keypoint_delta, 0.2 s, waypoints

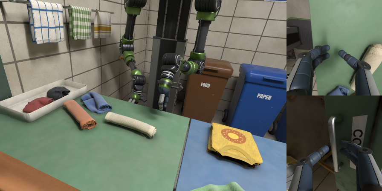R -47 573 928, -29 59 -75, -21 -81 -55, 26, tips 0 -22 145, 12 21 146, -12 21 146. L 131 398 732, 1 100 0, -36 1 -93, 22, tips 0 20 146, 12 -19 147, -12 -19 146. Base. Camera 1273, 4 43 90, 100 -8 0

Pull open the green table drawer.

R496508488498497498501504503t500500500i500500500m500499500 L500500498498501499502500507t500500499i500500500m500500500
